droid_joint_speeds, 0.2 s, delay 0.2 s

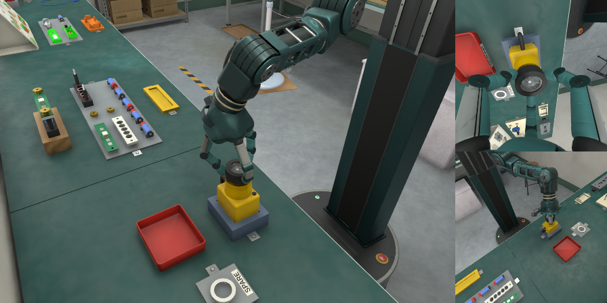R joints -18 37 54 -23 -75 -124, 571 138 156, -17 12 -98, -79 57 21, 52, tips 0 -35 152, 30 17 152, -30 17 152. Torso joints 840. Base. Camera 865 609 636, -39 -68 -62, -87 49 1

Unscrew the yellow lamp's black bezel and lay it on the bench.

[0.03, 0.00, 0.00, 0.47, 0.18, -1.10, 0.74, 0.000, 0.000, 0.000, 0.000, 0.000, 0.000, 0.000, 0.000, 0.000, 0.000, 0.000, 0.000, 0.00]
